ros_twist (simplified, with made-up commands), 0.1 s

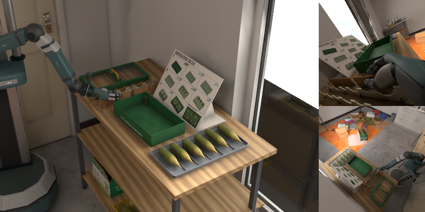R 342 664 914, -21 92 -34, 98 22 0, 15, tips 15 32 124, 24 62 126, 6 62 125. Base. Camera 2449 207 2199, -80 27 -54, 32 95 0

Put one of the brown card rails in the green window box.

twist: {linear: {x: 0.000, y: 0.000, z: 0.000}, angular: {x: 0.00, y: 0.00, z: 0.00}}
gripper: {position: 0.015}
thumb: {thumb_x: 0.000, thumb_y: 0.000, thumb_z: 0.000}
index: {index_x: 0.000, index_y: 0.000, index_z: 0.000}
middle: {middle_x: 0.000, middle_y: 0.000, middle_z: 0.000}
cmd_vel: {linear: {x: 0.000, y: 0.000}, angular: {z: 0.00}}
